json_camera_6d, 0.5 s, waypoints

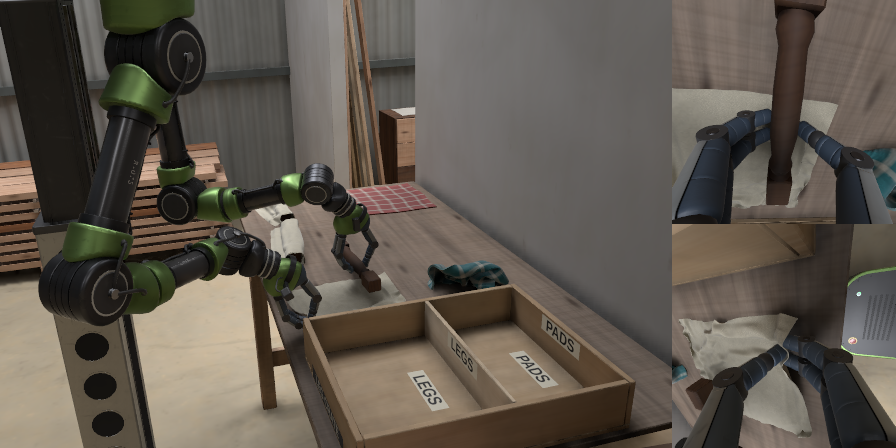R -60 203 1321, 41 82 40, -88 47 -6, 0, tips 0 -5 145, 12 5 146, -12 5 147. L 51 97 1535, 12 92 37, 94 -23 25, 24, tips 0 21 145, 12 -20 146, -12 -20 147. Base. Camera 685, -4 -94 -35
{"right": {"position": [-0.060, 0.203, 1.321], "rotation": [0.242, 0.328, -0.913, -0.880, 0.470, -0.064], "gripper": 0.000, "thumb": [0.000, -0.005, 0.145], "index": [0.012, 0.005, 0.146], "middle": [-0.012, 0.005, 0.147]}, "left": {"position": [0.051, 0.097, 1.535], "rotation": [-0.316, -0.319, 0.894, 0.941, -0.228, 0.252], "gripper": 0.024, "thumb": [0.000, 0.021, 0.145], "index": [0.012, -0.020, 0.146], "middle": [-0.012, -0.020, 0.147]}, "base": [0.000, 0.000, 0.000]}

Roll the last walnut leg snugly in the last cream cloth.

{"right": {"position": [-0.061, 0.203, 1.321], "rotation": [0.242, 0.330, -0.912, -0.875, 0.480, -0.058], "gripper": 0.000, "thumb": [0.000, 0.008, 0.138], "index": [0.012, -0.005, 0.141], "middle": [-0.012, -0.007, 0.141]}, "left": {"position": [0.026, 0.124, 1.468], "rotation": [-0.310, -0.315, 0.897, 0.943, -0.225, 0.247], "gripper": 0.009, "thumb": [0.000, 0.007, 0.141], "index": [0.012, -0.010, 0.143], "middle": [-0.012, -0.007, 0.142]}, "base": [0.000, 0.001, 0.000]}
